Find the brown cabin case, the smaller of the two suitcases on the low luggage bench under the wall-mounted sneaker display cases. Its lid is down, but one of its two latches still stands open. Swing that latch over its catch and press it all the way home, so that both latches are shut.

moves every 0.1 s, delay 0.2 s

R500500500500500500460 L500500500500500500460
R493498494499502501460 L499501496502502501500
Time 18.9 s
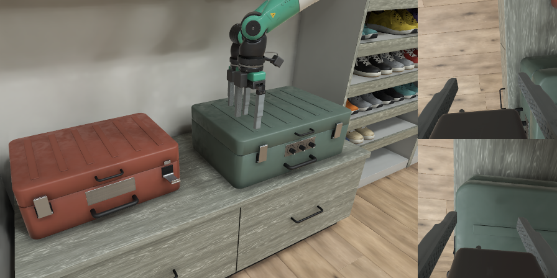C528 R526601502500600500451500587080e566497519 L527587446500600500452500587080e569482439

R482494484497505504460 L498502489505505502500
R469488471494508506460 L496503481508509505500
R460484461492511508460 L495503474510512507500
R456480455491512509461 L494502471510513510500
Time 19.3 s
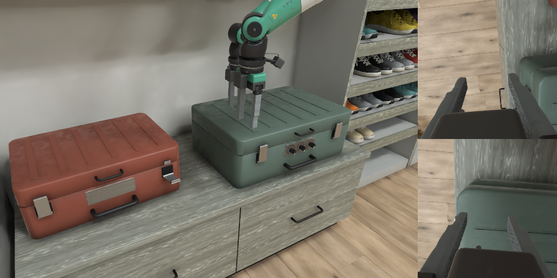C528 R521599498497600497455501589039e564497518 L526587443498600504456495589041e571484436

R456478452490512509500 L494501469509514512500
R458475449489512508500 L494499468507513514500
R461474448488512507500 L495497468506513515500
R464472447487512506500 L495494467504512516500
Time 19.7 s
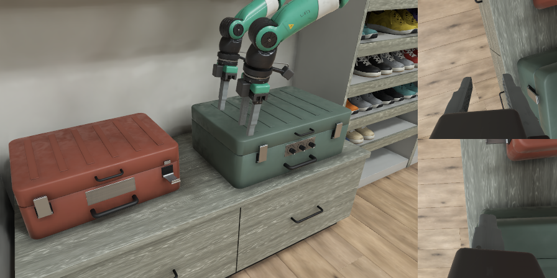C528 R507592483486598488468507594000e558496515 L524588433488598517471480594040e578488428

R467471447486512506500 L496493467502512517500
R470469446485511505500 L497491467499511518500
R472467445485511504500 L498490467498511518500
R476465444485510503500 L499489467496510518500
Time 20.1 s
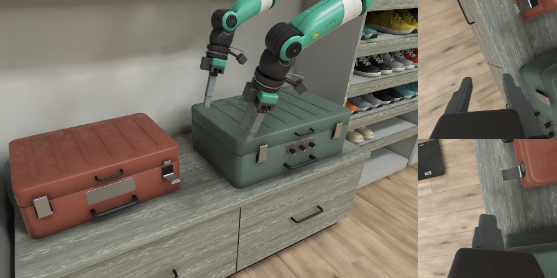C528 R495583465477594476480520596000e553495511 L523586422472593523489473596040e586491423

R479464443485510502500 L500488466494510518500
R482463443484510502500 L502487467493509518500
R485462444484509501500 L503485467491508518500
R488461444484509500500 L504484467490507517500
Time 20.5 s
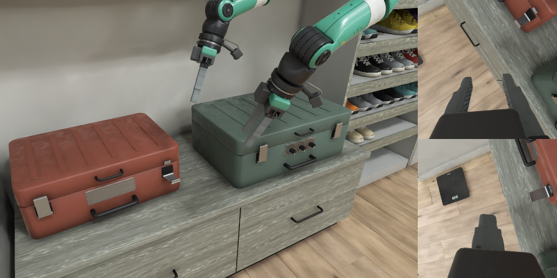C528 R488571446470588464490535593000e549494505 L523582411456587522505477597040e594493421

R490459444483508499500 L505484467488506516500
R493458445483508498500 L506483467487505516500
R496457446483507497500 L507482467486505515500
R499456446483507497500 L509481468485504514500
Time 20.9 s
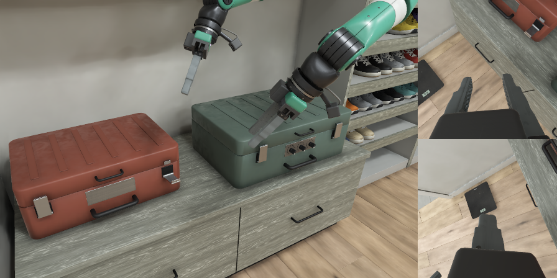C528 R484558428467580451500552585000e546492500 L524576400442580516515491598040e601495422

R501455446483506496500 L510480468484504513500
R504454447483506495500 L511480469484503512500
R506453449483505494500 L512480470483503512500
R509452450483504494500 L513479470482502511500
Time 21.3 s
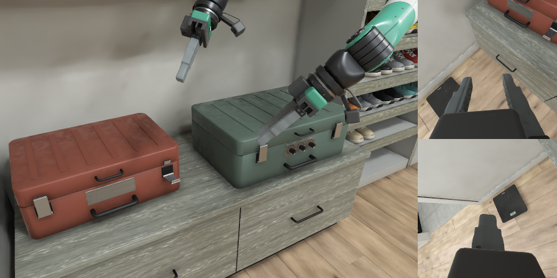C528 R484543410466571439508567574000e544489494 L527570390430572506520511597040e607496425

R512452451483504493500 L515479472481501510500
R512455456484503494500 L515481474482501508500
R512461463486503494500 L513483478485500507500
R509472474490502495500 L509488484489500504500
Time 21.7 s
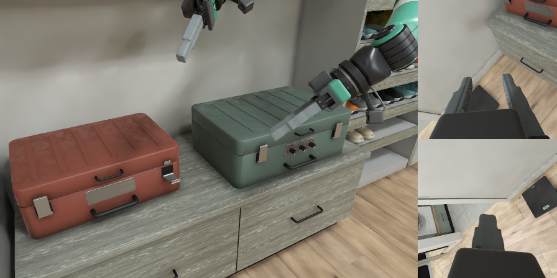C528 R487530396467563429516578561000e543487489 L531564381423564495520530593040e610496427

R505484486494501497500
R502494494
hold
hold
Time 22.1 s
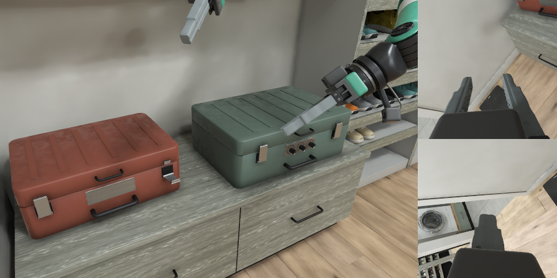C528 R489520387468556423522583552000e543485485 L534560376420559488518542589040e612497430

hold
R500502501 L500502500
R500505501e500505500 L500505500e500505500
R500510500e500510500 L500510500e500510500
R500515500e500516500 L500515500e500516501
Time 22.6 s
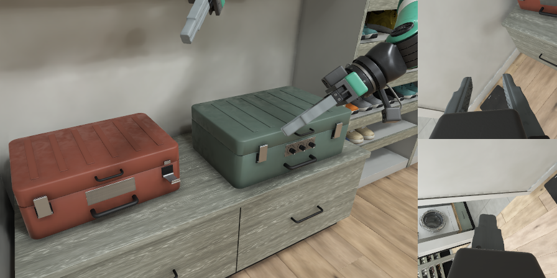C528 R490521387468556423521583551000e543486486 L534560376420559488518542589040e612497430

R500519500e500520500 L500519500e500520501
R500523500e500523500 L500523500e500524500
R500527500e500526500 L500527500e500526500
R500531500e500527500 L500531500e499527499
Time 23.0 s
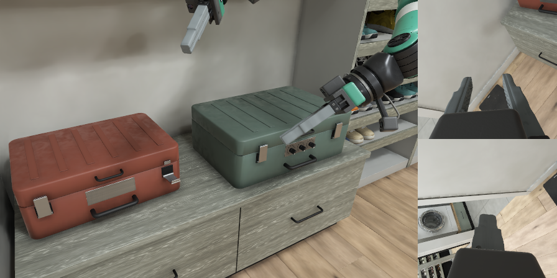C528 R490526387468556423522583551000e543490486 L534565376420559488518542589040e612501430

R500533500e500527500 L500533500e499527498
R500531500e500527500 L500531500e499527498
R500529500e500527500 L500529500e499527499
R500527500e500527500 L500527500e500527500
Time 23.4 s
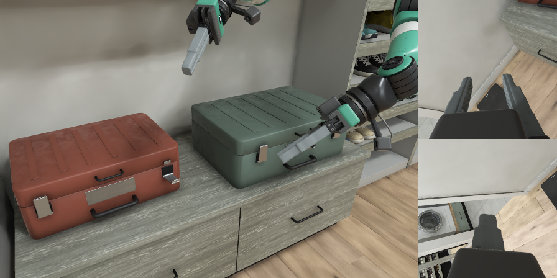C528 R490536387468556423521583551000e543498486 L534575376420559488518542589040e612509429

R500526500e500527500 L500526500e500527501
R500526500e500527500 L500526500e500527501
R500527500e500527500 L500527500e500527500
R500527500e500527500 L500526500e500527500
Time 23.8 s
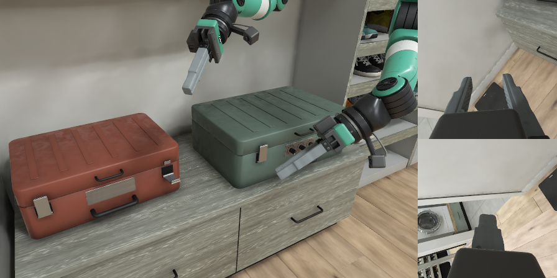C528 R490546387468556423521583551000e543509486 L534585376420559488518542589040e612521429

R500527500e500527500 L500527500e500527500
R500526500e500527500 L500526500e500527500
R500526500e500527500 L500527500e500527500
R500527500e500527500 L500528500e500527500
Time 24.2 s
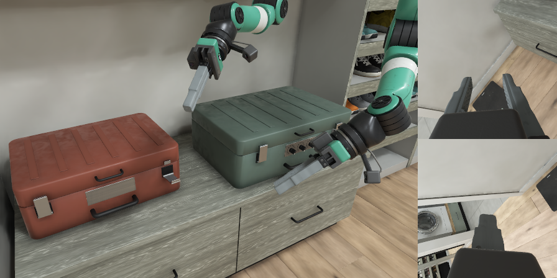C528 R490555387468556423521583551000e543518486 L534594376420559488518542589040e612530429

R500528500e500527500 L500527500e500527500
R500527500e500527500 L500527500e500527500
R500526500e500527500 L500526500e500527500
R500526500e500527500 L500526500e500527501
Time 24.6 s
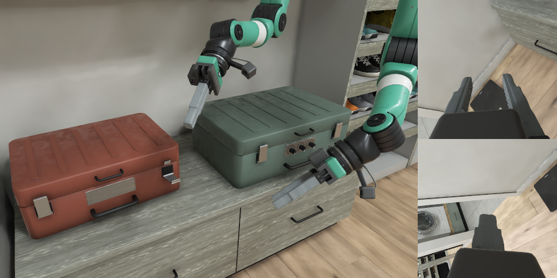C528 R490564387468556423521583551000e543527486 L534603376420559488518542589040e612539429

R500527500e500527500 L500527500e500527500
R500527500e500527500 L500527500e500527500
R500527500e500527500 L500527500e500527500
R500527500e500527500 L500527500e500527500
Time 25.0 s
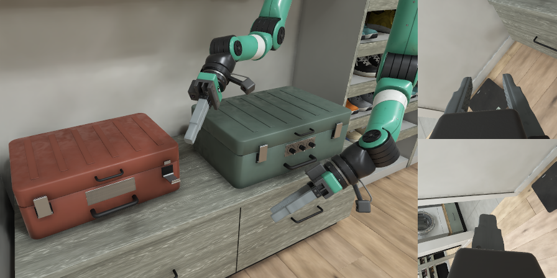C528 R490573387468556423521583551000e543536486 L534612376420559488518542589040e612547429

R500527500e500527500 L500526500e500527500
R500527500e500527500 L501527500e500527500
R500526500e500527500 L500526500e500527500
R500526500e500527500 L500527500e500527500
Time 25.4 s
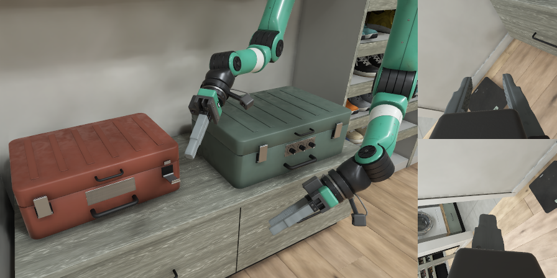C528 R490582387468556423521583551000e543545486 L534621376420559488518542589040e612556429

R500526500e500527500 L500526500e500527500
R500528500e500527500 L500528500e500527500
R500527500e500527500 L500527500e500527500
R500527500e500527500 L500527500e500527500
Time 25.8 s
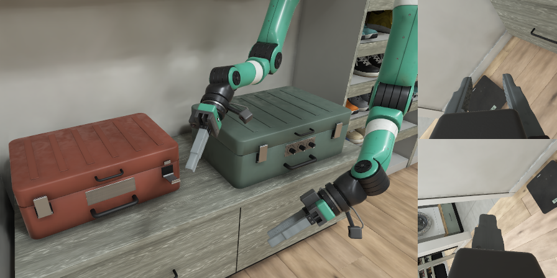C528 R490591387468556423521583551000e543554486 L534630376420559488518542589040e612565429

R500526500e500527500 L500526500e500527500
R500527500e500527500 L500527500e500527500
R500527500e500527500 L500527500e500527500
R500528500e500527500 L500527500e500527500
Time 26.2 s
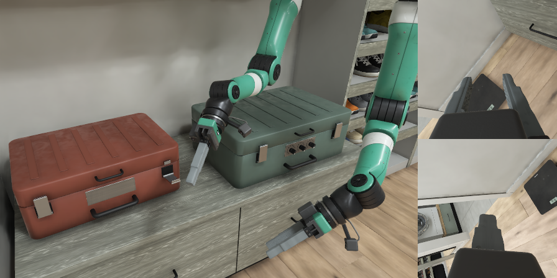C528 R490600387468556423521583551000e543563486 L534639376420559488518542589040e612574429

R500526500e500527500 L500526500e500527500
R500523500e500527500 L500523500e501527502
R500518500e500525500 L500519500e502525503
R500514500e500519500 L500514500e501519502
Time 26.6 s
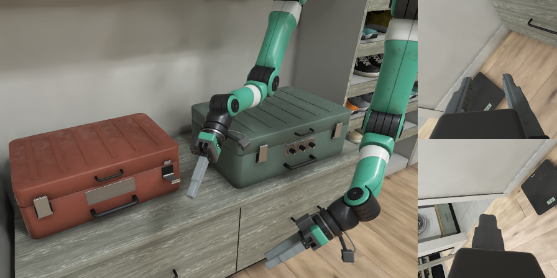C528 R490607387468556423521583551000e543570486 L534647376420559488518542589040e612581429

R500509500e500512500 L500510500e501512501
L500505500
hold
hold
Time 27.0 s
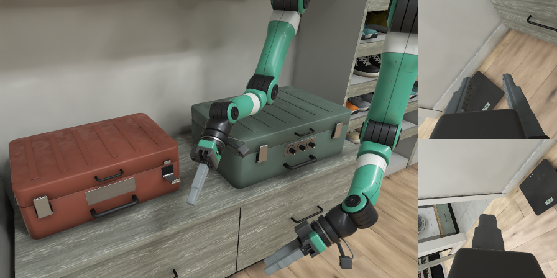C528 R490612387468556423522583551000e543577486 L534651376420559488518542589040e612588430

hold
B500500497
R500501500 B500500489
B500499477
B500498464
B500498453
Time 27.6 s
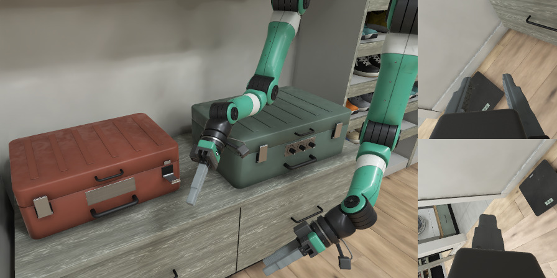C528 R488612389467556424523583551000e543577487 L532651377420559490520542588040e611588429

B500498444
B500497435
B500497428
B499497422
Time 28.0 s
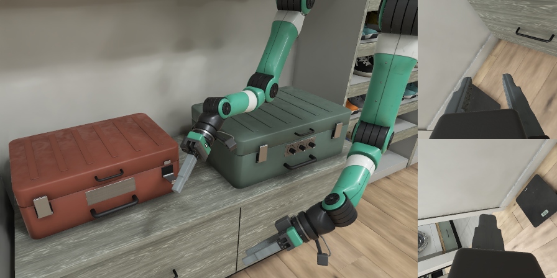C528 R477612405457556429529583547000e545577495 L519651387419559501532542585040e603588428

B499497419
B500496417
B500496417
B500496418
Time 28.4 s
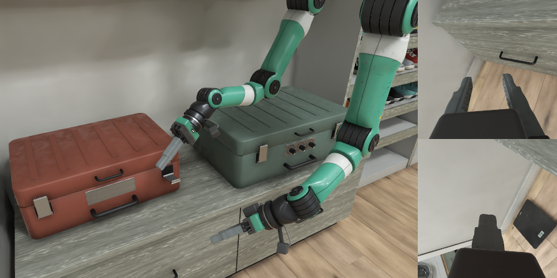C528 R464612433442556441539583540000e550577506 L501651406422559519550542576040e592588427

B499497422
B500497428
B500497435
B500498444
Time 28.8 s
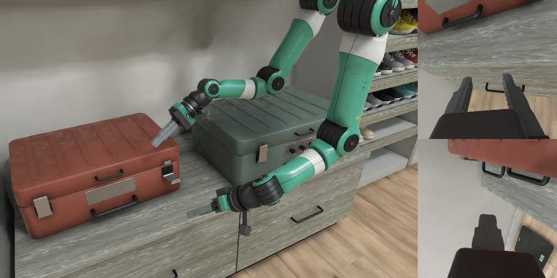C528 R457612464430556455547583530000e558577515 L487652430428559536566542562040e581588429

B500498453
B500499464
B500499476
B500499488
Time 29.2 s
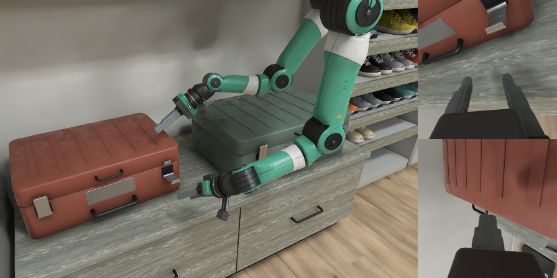C528 R456612485424556467551583522000e563577520 L481652447434559547575542551040e574588431

hold
hold
hold
hold
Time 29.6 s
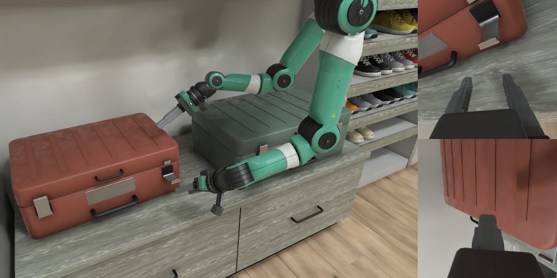C528 R456612490423556469552583520000e564577520 L480651451436559549576542549040e573588432

hold
R500504501 L495509509500500500460
R500508501 L490519518
R500513501 L485527526
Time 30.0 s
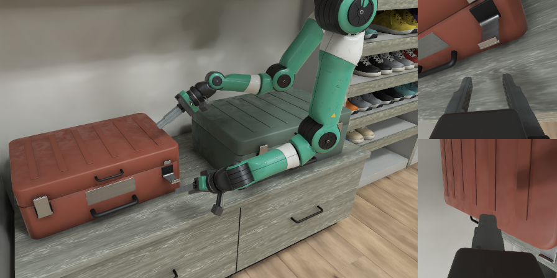C528 R456612490423556469552583520000e564577520 L479652451436559549576542549040e572588432

R499515502 L483527528
R500517501 L483520529
R500518501 L484508528
R500518501 L487488522
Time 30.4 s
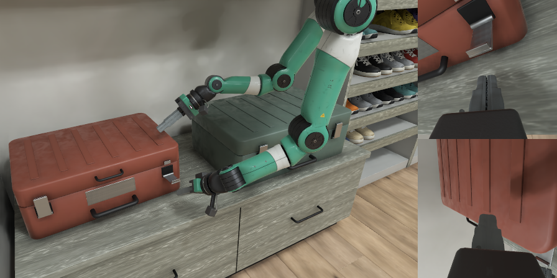C528 R456617490423556469552583520000e564577520 L474660460436559549576542549000e563588431

R500517502 L492470514
R500515501 L494460509
R500513501 L494460510
R499512501 L491466515
